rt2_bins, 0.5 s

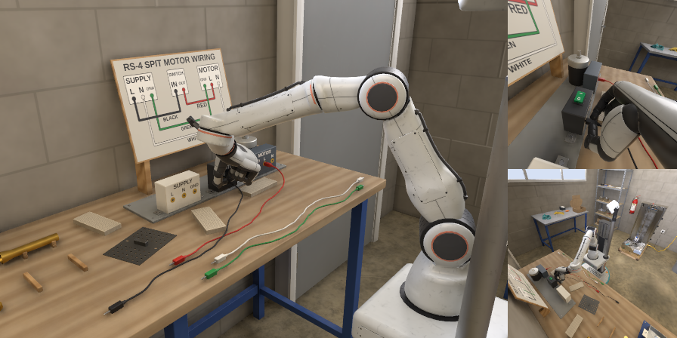R 694 94 886, 42 -3 -91, -7 -100 0, 0, tips 22 52 153, 26 79 157, 9 64 89, -15 61 79, -31 59 72. Base. Camera -216 930 1407, 64 -68 -36, -73 -68 -1

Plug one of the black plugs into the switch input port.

0 120 127 127 128 128 128 249 125 117 132 126 140 133 128 128 128 128 128 128 128 128 128 128 128 128
